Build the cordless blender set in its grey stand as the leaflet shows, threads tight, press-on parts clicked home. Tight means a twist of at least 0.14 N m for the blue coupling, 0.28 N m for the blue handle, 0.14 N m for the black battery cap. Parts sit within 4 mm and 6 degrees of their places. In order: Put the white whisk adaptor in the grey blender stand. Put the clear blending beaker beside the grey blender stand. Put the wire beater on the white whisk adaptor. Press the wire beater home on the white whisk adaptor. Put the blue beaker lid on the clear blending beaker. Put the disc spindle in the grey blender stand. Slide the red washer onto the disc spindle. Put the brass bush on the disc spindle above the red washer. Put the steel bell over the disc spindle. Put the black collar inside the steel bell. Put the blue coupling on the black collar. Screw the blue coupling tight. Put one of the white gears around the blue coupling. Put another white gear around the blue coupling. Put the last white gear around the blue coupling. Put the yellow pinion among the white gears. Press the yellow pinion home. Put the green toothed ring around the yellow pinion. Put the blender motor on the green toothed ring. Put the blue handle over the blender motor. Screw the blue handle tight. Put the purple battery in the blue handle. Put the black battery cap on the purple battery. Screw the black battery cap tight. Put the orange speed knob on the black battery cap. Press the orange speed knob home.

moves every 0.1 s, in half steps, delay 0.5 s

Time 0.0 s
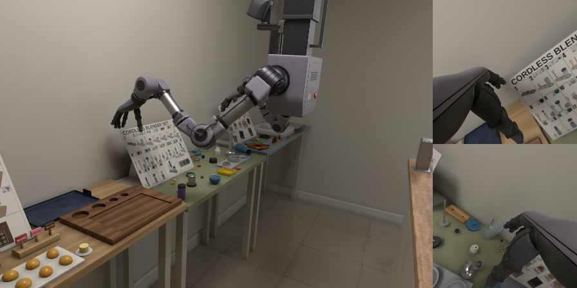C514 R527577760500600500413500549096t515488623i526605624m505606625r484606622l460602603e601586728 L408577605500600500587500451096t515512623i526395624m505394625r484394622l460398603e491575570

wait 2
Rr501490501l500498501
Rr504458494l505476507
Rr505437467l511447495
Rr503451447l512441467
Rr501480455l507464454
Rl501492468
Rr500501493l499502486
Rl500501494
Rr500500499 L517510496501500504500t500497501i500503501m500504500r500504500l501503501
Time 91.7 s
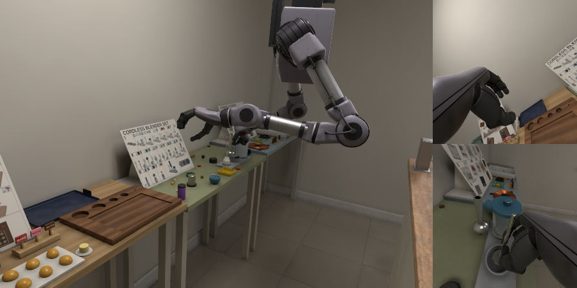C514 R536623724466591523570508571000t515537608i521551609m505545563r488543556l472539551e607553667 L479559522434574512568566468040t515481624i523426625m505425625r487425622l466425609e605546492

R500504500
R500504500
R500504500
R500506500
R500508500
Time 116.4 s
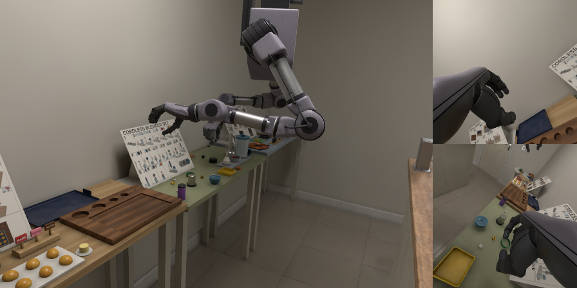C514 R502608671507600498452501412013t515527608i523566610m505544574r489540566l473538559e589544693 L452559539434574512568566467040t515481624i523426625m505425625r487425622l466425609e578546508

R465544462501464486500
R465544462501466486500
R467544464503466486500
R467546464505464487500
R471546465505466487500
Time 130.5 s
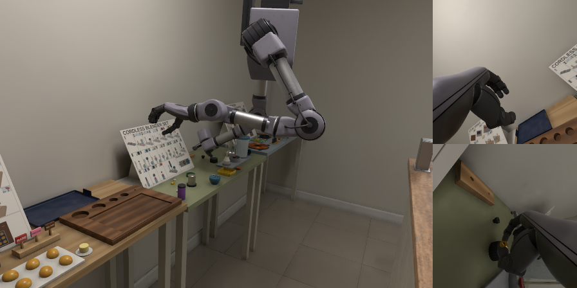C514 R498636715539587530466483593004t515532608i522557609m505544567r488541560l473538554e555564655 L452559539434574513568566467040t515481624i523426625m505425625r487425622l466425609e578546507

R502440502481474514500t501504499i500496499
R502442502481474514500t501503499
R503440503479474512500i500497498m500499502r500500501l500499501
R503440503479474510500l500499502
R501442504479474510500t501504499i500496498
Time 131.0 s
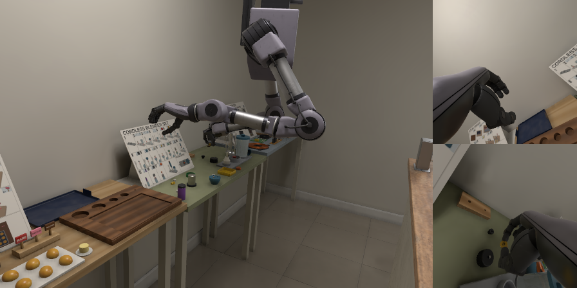C514 R498620715518596523447490584003t515533608i522557609m505545564r488542557l472540551e578560660 L452559539434574513568566467040t515481624i523426625m505425625r487425622l466425609e578546507

R499446504479476510500i500495498
R500466502485484505500t501505498m500501499r500500499l500501499
R500486500t501506498i499494497m500501498
Rt501505498i500495497l500501498
Rt501503499i500497498l500500499
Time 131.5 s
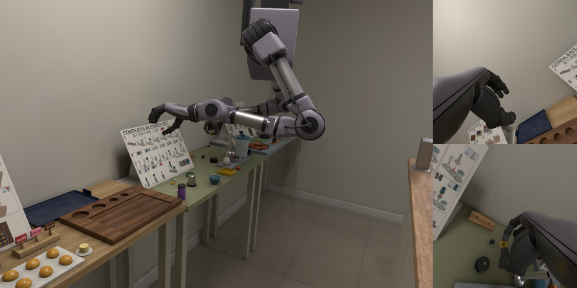C514 R498605715503600508429497570003t515533608i522557609m505544565r488542557l472539552e594548680 L452559539434574513568566467040t515481624i523426625m505425625r487425622l466425609e578546507

Ri500498499m500499502r500500501l500499501
Rm500499503r500499502l500499502
R500500502m500499503r500499503l500499502
Rm500500502l500499502
R500500502
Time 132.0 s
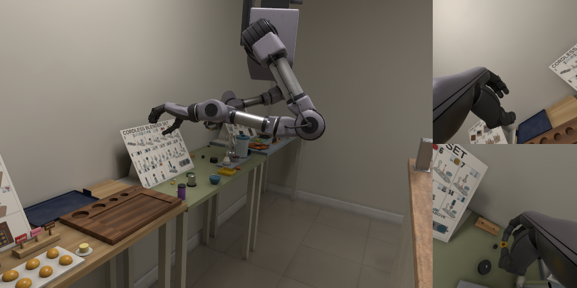C514 R498599715500600500422500563003t514533608i522557610m505545563r488542557l472540551e598533699 L452559538434574512568566467040t515481624i523426625m505425625r487425622l466425609e578546507

hold
hold
hold
B498498502
B493493506
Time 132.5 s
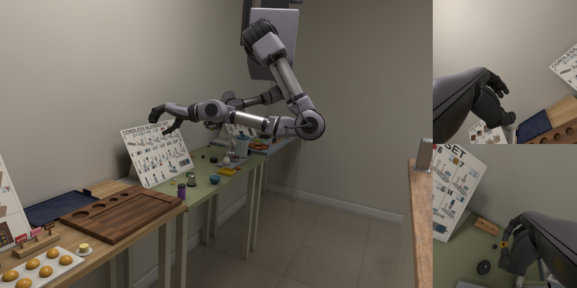C514 R498599715500600500422500563003t514533608i522557610m505544567r488541560l473539554e598533700 L452559539434574512568566467040t515481624i523426625m505425625r487425622l466425609e578546507

B488488510
B484482514
B480478518
B475473523
B471469526
B467464529
B464461532
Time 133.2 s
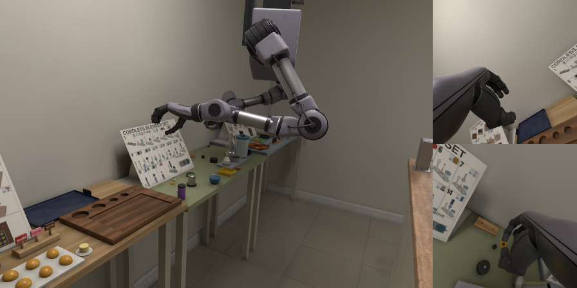C514 R499599716500600500421500562003t514533608i522557610m505544567r488541560l473539554e599533702 L456559539434574511568566468040t515481624i523426625m505425625r487425622l466425609e582546510

B462457535
B459453538
B456450540
B454449542
B452446544
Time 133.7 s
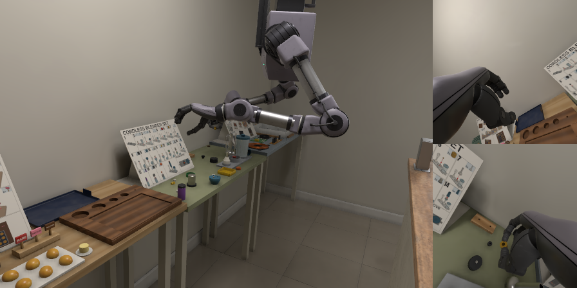C514 R504599724500600500416500555003t514533608i522557610m505544567r488541560l473539554e605533719 L477559544433574506571566474040t515481624i523426625m505425625r487425622l466425609e605546525

B452446544
B451444545
B451445545
B451445545
B451445545
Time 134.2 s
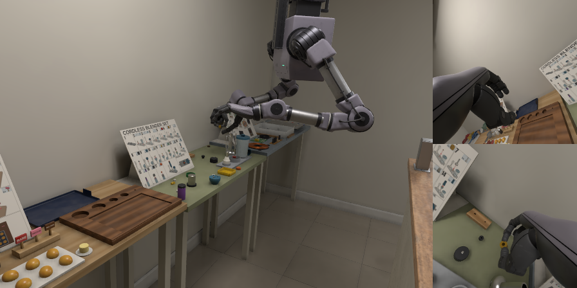C514 R512599739500600500409500541003t514533608i522557610m505544567r488541560l473539554e613533753 L513559557433574495574566486040t515481624i523426625m505425625r487425622l466425609e647546563

B453447543
B455449541
B456450541
B459454538
B461457535
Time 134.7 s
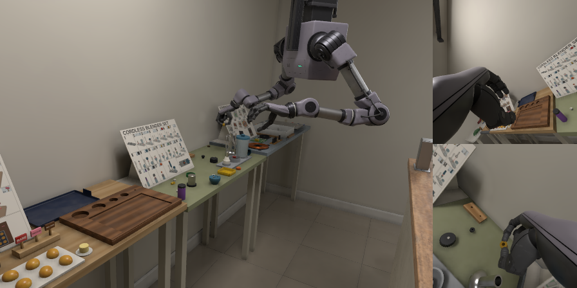C514 R517599755500600500404500527003t514533608i522557610m505544567r488541560l473539554e615533780 L546559574435574485575566497040t515481624i523426625m505425625r487425622l466425609e674546596

B464460532
B468465529
B472469526
B475473523
B479477519
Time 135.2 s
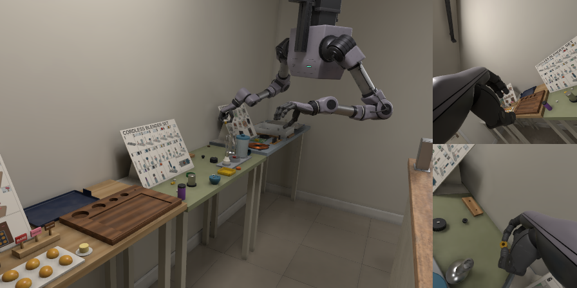C514 R520599771500600500401500511003t514533608i522557610m505544567r488541560l473539554e613533812 L576559598438574475575566508040t515481624i523426625m505425625r487425622l466425609e699546638

B484483514
B488488510
B493493506
hold
hold
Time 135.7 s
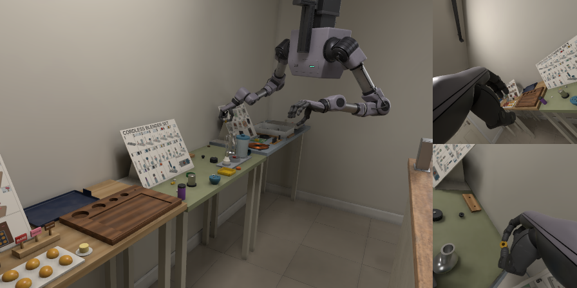C514 R520599783500600500400500501003t514533608i522557610m505544567r488541560l473539554e608533832 L594559616441574469574566516040t515481624i523426625m505425625r487425622l466425609e713546669

hold
hold
hold
hold
R507500477490490498500
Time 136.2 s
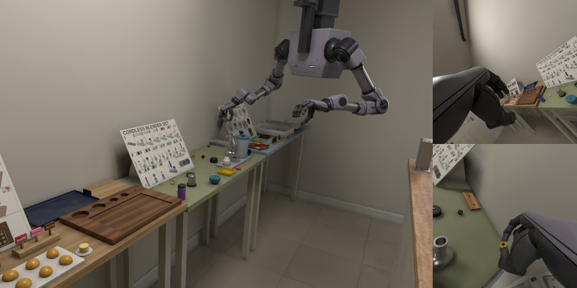C514 R520599787500600500400500498003t514533608i522557610m505544567r488541560l473539554e606533839 L600559622442574467573566519040t515481624i523426625m505425625r487425622l466425609e716546680

R512500453479478493500
R514500444475474491500i500497498m500500501
R512500443475474491500i500496498m500499500
R512500441473472490500t501504499m500500499r500500499l500501499
R512500441474472488500t501505498i500495497m500501498r500501498
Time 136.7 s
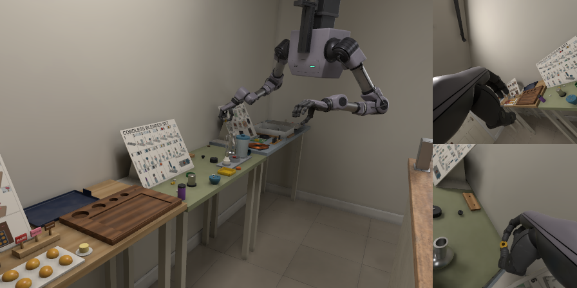C514 R520599786500600499400500497003t514533608i522557610m505544567r488541560l473539554e606532839 L599559622442574467573566519040t515481624i523426625m505425625r487425622l466425609e716546679

R512500441476472487500m500501497l500501498
R513500439477474485500t501506498i499494497r500501498l500501498
R512502441477474483500m500500498
R512502441479472483500r500500498
R511502441479472481500l500500499
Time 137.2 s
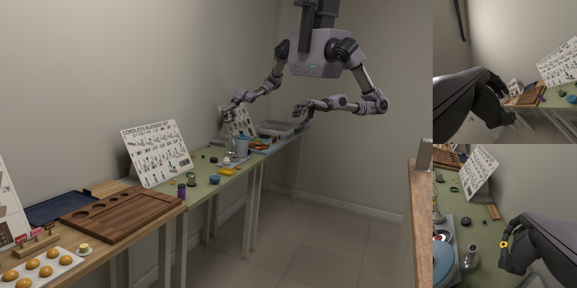C514 R524599772509598480403504475003t514533608i522557610m505544567r488541559l473539554e604532839 L599559622442574467573566519040t515481624i523426625m505425625r487425622l466425609e716546680

R511502437480472479500
R511500439480472479500
R513500439482472480500
R511502439484472478500
R511502437484474478500
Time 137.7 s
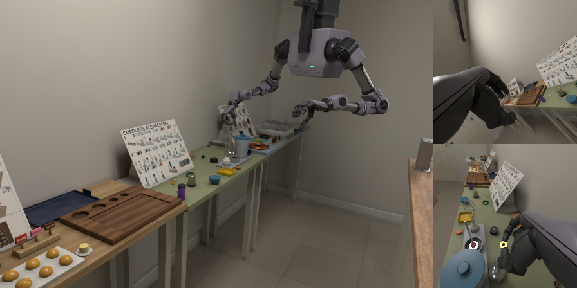C514 R528599755528589466413509451003t514533608i522557610m505545564r488543556l472540552e598537834 L599559622442574467573566519040t515481624i523426625m505425625r487425622l466425609e716546680

R511504437487474477500
R511506439487472477500
R510512445490476479500
R508516455493482484500
R505512475
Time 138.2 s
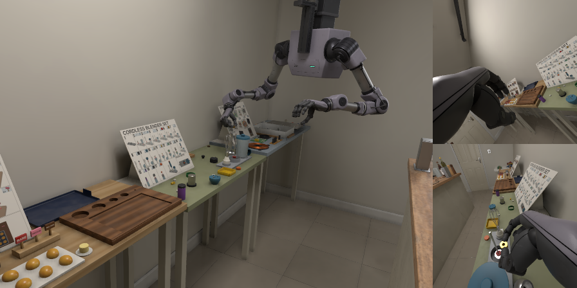C514 R533599737556574462433513427003t514533608i522557610m505545563r488542556l472540551e589551815 L599559622442574467573566519040t515481624i523426625m505425625r487425622l466425609e716546680

Rt502505498i500495497m500500499r500501500
R500500502500500500500t502504498
Rt502502499i500497498m500500501r500500501l500500501
Rm500500503r500499503l500499502
Rt501503499m500499504l500499503
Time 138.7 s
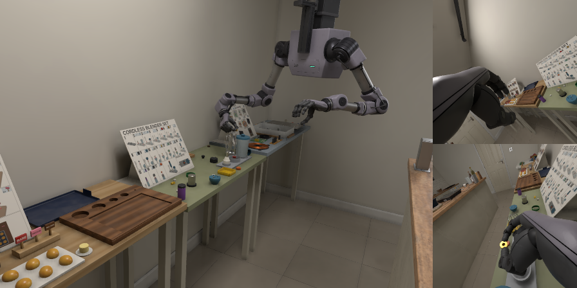C514 R536601724574559468450516415003t514533608i522557610m505545563r488542556l472540551e583558797 L599559622442574467573566519040t515481624i523426625m505425625r487425622l466425609e716546680

Rr500499503
R500500500503498505500
R498500500505498513500
R498500498508498518500
R498502500510496521500
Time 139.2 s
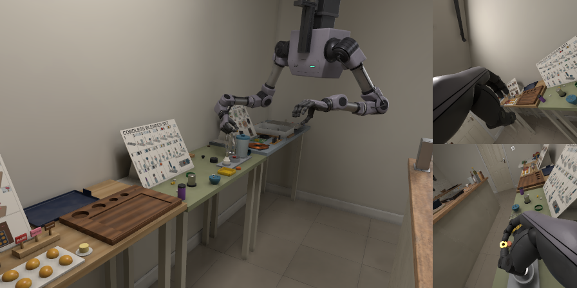C514 R536602723575559469452516414004t515532608i522557609m505545564r488543557l472540552e583558795 L599559622442574467573566519040t515481624i523426625m505425625r487425622l466425609e716546679

R500504500506496518500
R500506500502498509500
R500508500
R498506500
R500504500
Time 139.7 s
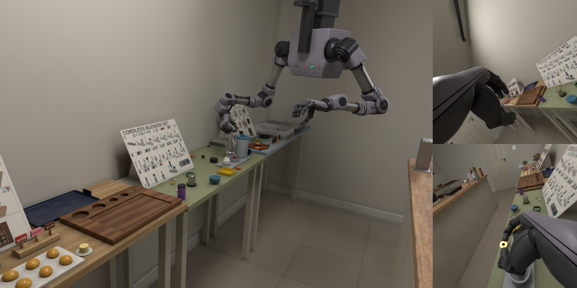C514 R536602723570565472451515414003t515532608i522557609m505544567r488542560l473539554e585559795 L599559622442574467573566519040t515481624i523426625m505425625r487425622l466425609e716546679

R500504500
R500504500
R500504500
R500504500
R500504500
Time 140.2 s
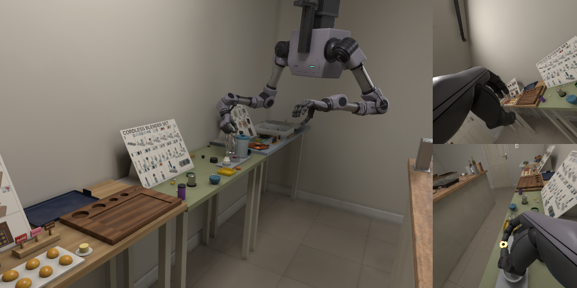C514 R535604723565572475452514414003t515532608i522557609m505544567r488542560l473539554e587560793 L599559622442574467573566519040t515481624i523426625m505425625r487425622l466425609e716546679

R500504500
hold
hold
hold
hold
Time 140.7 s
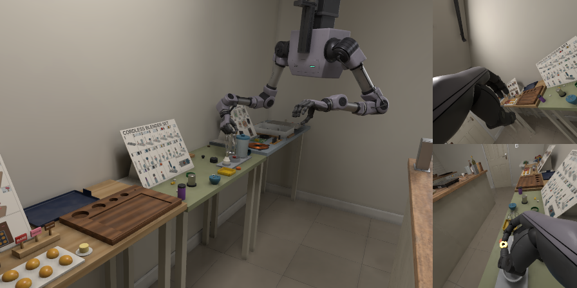C514 R535605723565572475452514414003t515532608i522557609m505544567r488542560l473539554e587560793 L599559622442574467573566519040t515481624i523426625m505425625r487425622l466425609e716546679

hold
R500500498
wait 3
R502520500
R502544500
R500566500
R498576500t500504499i500497499
R500580500
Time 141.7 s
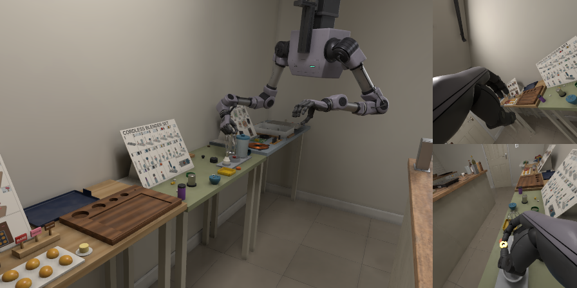C514 R535605723565572475452514414003t515532608i522557609m505544567r488542560l473539554e587560793 L599559622442574467573566519040t515481624i523426625m505425625r487425622l466425609e716546679

R500580500t501505498i500496498m500501499r500500499l500500499
R500574500t501505498m500501498r500501498l500500498
R500560500t501506498i499495497m500501497r500501497l500501498
R500546500
R500532500i500494497m500500498l500501499
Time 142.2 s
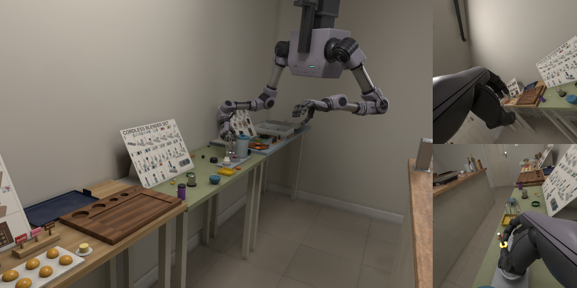C514 R535620723566571475452514413003t514532608i522557609m505544567r488542560l473539554e586561786 L599559622442574467573566519040t515481624i523426625m505425625r487425622l466425609e716546680

R500516500r500500499
Rt501504499i500496498
Rt501501499i500499499
Rt500499500i500501500m500500501r500500501
hold
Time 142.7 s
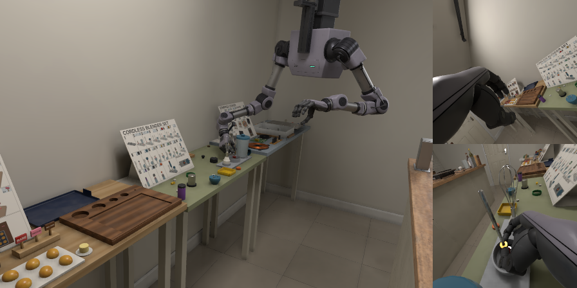C514 R536636723566571475452514413003t514533608i522557609m505545564r488543557l472540552e581561780 L599559622442574467573566519040t515481624i523426625m505425625r487425622l466425609e716546680

Rt500499500i500501500
Rt500499500i500501500
Rt500497500i500503500
Rt500496500i500504500
Rt501497500i501504500m500499503r500499502l500499503
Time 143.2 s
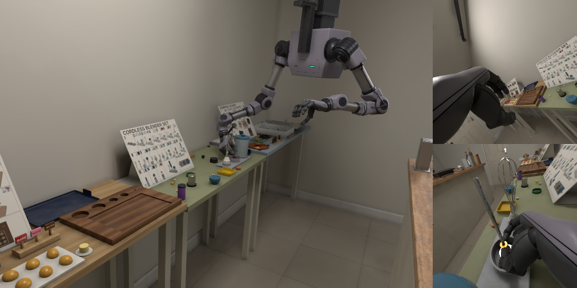C514 R536638723565572475452514414004t514532608i522558610m505545563r488543556l472540551e581560779 L599559622442574467573566519040t515481624i523426625m505425625r487425622l466425609e716546679

Rt501500500m500500506r500499505l500499504
Rt501501500m500499507r500498506l500499504
Rt501501500i500501500m500500506r500499505l500499504
Rm500500504r500499504l500499504
Rl500499503
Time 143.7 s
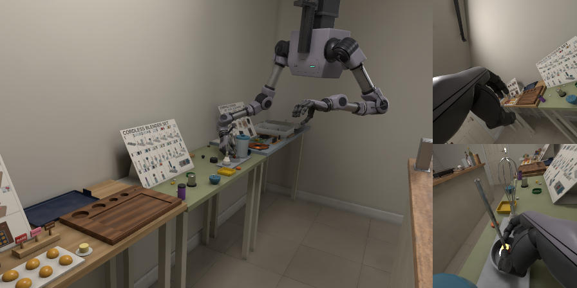C514 R536638723565572475452514414009t513529608i522561610m505545564r488543557l472540551e581561779 L599559622442574467573566519040t515481624i523426625m505425625r487425622l466425609e716546679

Rm500500501l500499502
R498494502m500500501
R481464510503500505500
R467434520506500511500
R468420526508498522500
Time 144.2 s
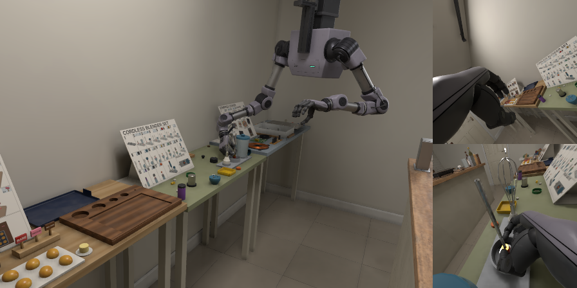C514 R536638723565572475452514414010t515529608i522564610m505544573r489540564l473539558e581561779 L599559622442574467573566519040t515481624i523426625m505425625r487425622l466425609e716546679

R480420526510498531500
R492424537513498535500
R496432548513496535500
R498442557513496535500
R502452560511498533500
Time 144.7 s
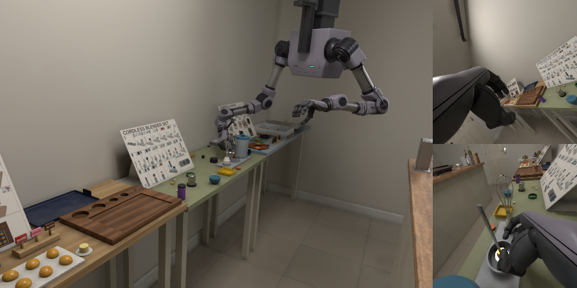C514 R531628726561576477451513414010t515529608i522564610m505544574r489540566l473538560e582560783 L599559622442574467573566519040t515481624i523426625m505425625r487425622l466425609e716546679

R506462560510498531500
R504470556509498526500
R503482533505498515500
hold
hold
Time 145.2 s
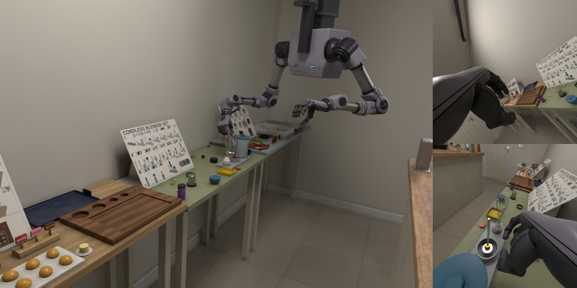C514 R528610740531595489449507414010t515529608i522564610m505544574r489540566l473538560e595557804 L599559622442574467573566519040t515481624i523426625m505425625r487425622l466425609e716546679

hold
hold
Rt500497504i500504505m500500504
Rt500487512i501517514m500505522
Rt500471516i503531515m500528544
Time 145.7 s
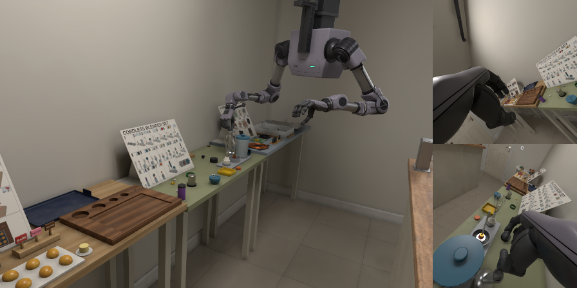C514 R528606747519598494450504414010t515529608i522564610m505544574r489540566l473538560e598553815 L599559622442574467573566519040t515481624i523426625m505425625r487425622l466425609e716546679

Rt501469511i503531508m500553543
Rt501475502i502522500m500550524
Rt500487498m500534506
Rt500494498m500515500
hold
hold
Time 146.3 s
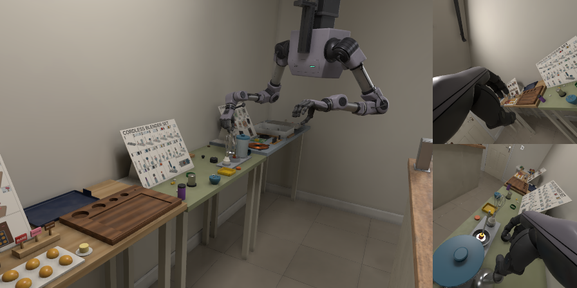C514 R528606747519598494450504414038t515514622i524584625m505550601r489540566l473538560e598553815 L599559622442574467573566519040t515481624i523426625m505425625r487425622l466425609e716546679

hold
hold
R502492521504500511500t500504501i500496501
R503484542506498520500t500509501i499492501m500496499
R506484550508498520500t500512501i499490501m500493500
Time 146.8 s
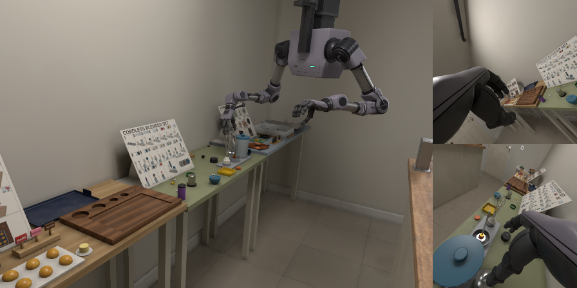C514 R528606747519598494450504414096t515489623i526606624m505606626r489540566l473538560e598553815 L599559622442574467573566519040t515481624i523426625m505425625r487425622l466425609e716546679

R505490542506498518500t500512500i499490500m500490500
R505498534505498515500t500511500i499490500m500490500
R504502528504498511500t499511500i499490500m500489500
R503502517503500507500t499511500i499490500m500490500
Rt500511500i499490500m500490500
Rt500510500i499490500m500490500
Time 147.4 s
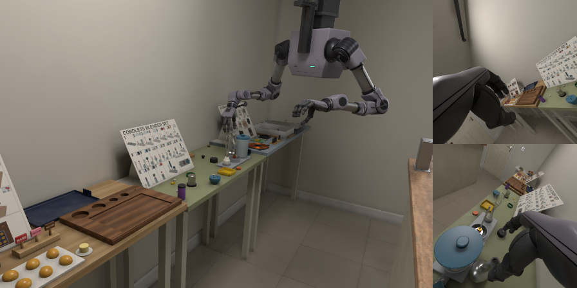C514 R528603754508600498450502413088t515497624i525597625m505602625r489540566l473538560e600547824 L599559622442574467573566519040t515481624i523426625m505425625r487425622l466425609e716546679

Rt500503500i500495500m500489500
Rt500502500i500495500m500495500
Rt500502500m500495500
Rt500501500i500498500m500499500
Rt500499500i500499500
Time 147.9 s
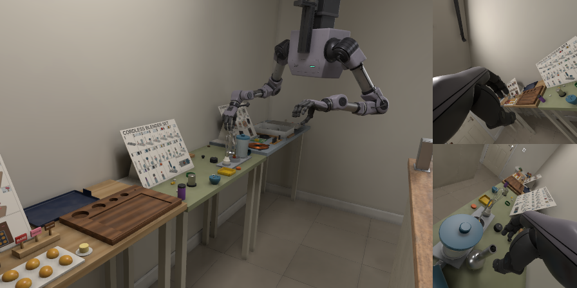C514 R529603760500600500451500413054t515515624i524581625m505585625r489540566l473538560e603542830 L599559622442574467573566519040t515481624i523426625m505425625r487425622l466425609e716546679

Rt500499500m500499500
R500502500t501507499i500496499m500496499r500500499l500500499
R504516499t500501500i500500499m500499500r500500501l500499500
R509534496t500502500i500499500m500499500r500500501l500500501
R511548494498500500500t500498501i500502501l500500501
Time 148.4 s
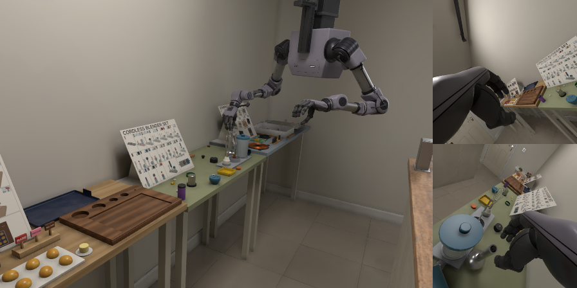C514 R529603760500600500451500413040t515519624i523573625m505575625r489540566l473538560e603542830 L599559622442574467573566519040t515481624i523426625m505425625r487425622l466425609e716546679

R507550495
R502542498t500503500i500497500m500496500
R502532498t500506500i499494500
R500518500t500506500m500496501
R500506500t500505500i499494500m500496500
Rt500505500i499494500m500495500
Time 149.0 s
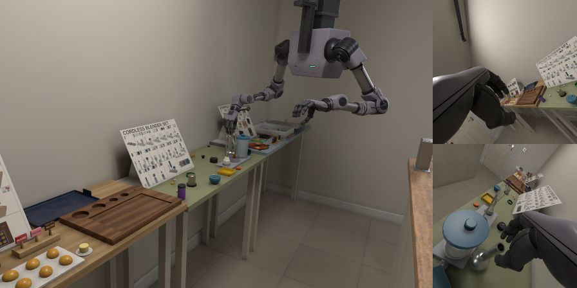C514 R530611759500600500451500413036t515522624i523572625m505572625r489540566l473537560e607546826 L599559622442574467573566519040t515481624i523426625m505425625r487425622l466425609e716546680

Rt500505500i499494500m500494500
Rt500504500m500495500
Rt500499500i500499500m500495500
R500500502t501513496i499492497m500495497r500500499l500500499
Rt503529488i499484494m500489494r500500497l500500497
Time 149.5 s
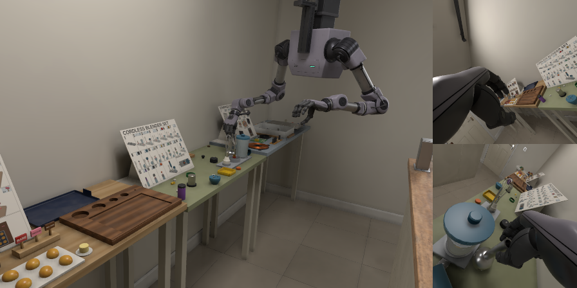C514 R531617759500600500451500413022t515528625i522564626m505566625r489540566l473537560e609549821 L599559622442574467573566519040t515481624i523426625m505425625r487425622l466425609e716546680

Rt504536484i498481493m500486493
Rt504530488i499484494m500488494r500500497l500500497
Rr500500497
Rr500500497l500500498
R500498500t504529488r500500497l500500498
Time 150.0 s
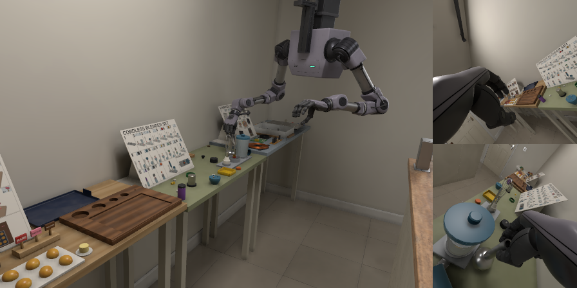C514 R531617759500600500451500413016t515531625i522561626m505561625r489540566l473537559e609549821 L599559622442574467573566519040t515481624i523426625m505425625r487425622l466425609e716546679

R500474500500496500500
R498442500500490500500r500501497l500501498
R491416496500484500500
R480406488500480500500t505532485i499482492m500486493r500501498l500501498
R463412474498478498500t506536483i498480492m500484492r500501499
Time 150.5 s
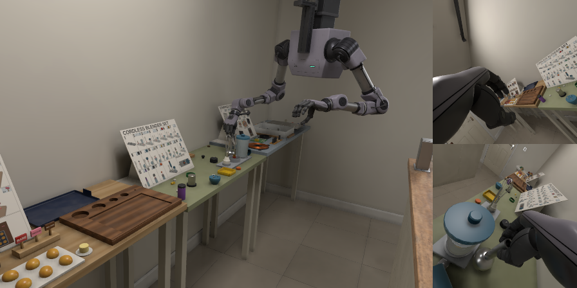C514 R531617759500600500451500413014t514532624i522561626m505561625r489540561l473537555e609549821 L599559622442574467573566519040t515481624i523426625m505425625r487425622l466425609e716546679

R443420459498478498500t506539480i498478491m500482491r500501499l500501499
R429438450500478500500r500501499l500501499
R422448445500476500500i498477490r500501499l500501499
R425454439498476500500t507538480l500501499
R434452435498476500500
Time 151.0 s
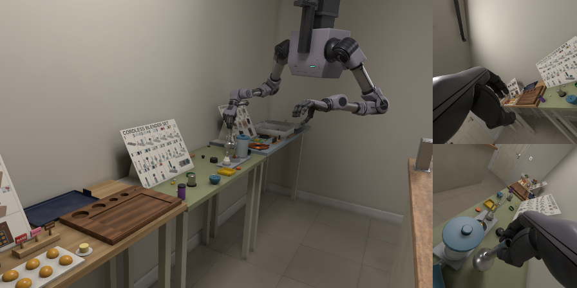C514 R528599757500600500462500407014t514532624i522561625m505561625r488541557l473539552e600541831 L600559622442574467573566519040t515481624i523426625m505425625r487425622l466425609e716546679

R476448431500478500500
R528446436500478500500
R568452449500478500500
R586458459500478500500
R591464466500478500500
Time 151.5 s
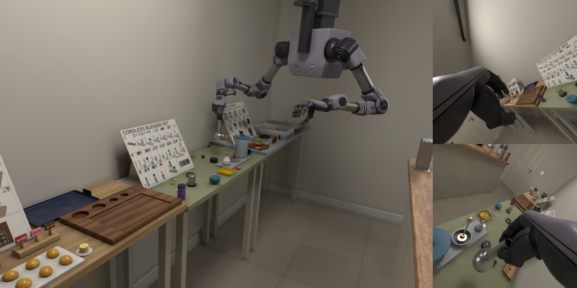C514 R509584743501600499483499401013t514533624i522561626m505561625r488543556l472540551e578547817 L599559622442574467573566519040t515481624i523426625m505425625r487425622l466425609e716546680

R586470471500480498500
R572482477500484498500
R555496483500488498500
R530502492
R511502496
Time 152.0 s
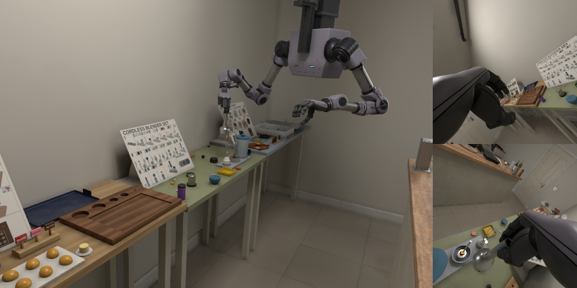C514 R521571729500600499504499400013t515533624i522561626m505561625r488543556l472540551e576555798 L599559622442574467573566519040t515481624i523426625m505425625r487425622l466425609e716546680

hold
hold
R500502502496500499500
R499510504492500498500
R499532504
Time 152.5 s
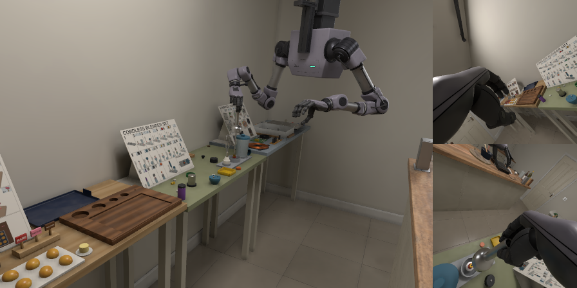C514 R536568724501600499515499401013t515533624i522561626m505561625r488543556l472540551e586561787 L600559622442574467573566519040t515481624i523426625m505425625r487425622l466425609e716546680

R500554500
R502570498
R502572500
R500576502500500500500
R498574500
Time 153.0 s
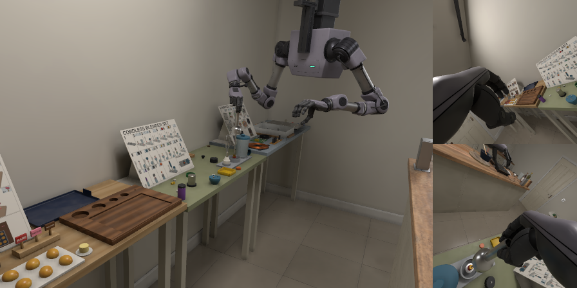C514 R535570725502600496515496401013t515533624i522561626m505561625r488543556l472540551e586560790 L599559622442574467573566519040t515481624i523426625m505425625r487425622l466425609e716546679

R500574500
R500570500
R500560500
R500550500
R500528500
